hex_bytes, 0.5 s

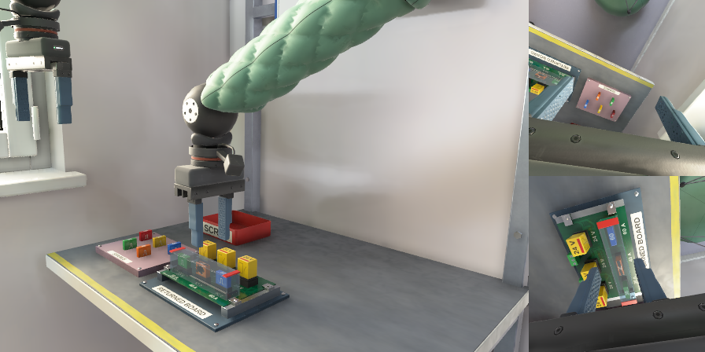R -87 226 686, -1 100 0, -71 0 -70, 45. L -373 31 721, 0 100 0, -85 0 53, 110. Camera 342, 0 18 98, 100 -1 0

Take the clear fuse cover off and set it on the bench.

749808A4E8008008019747FD800801800800801000
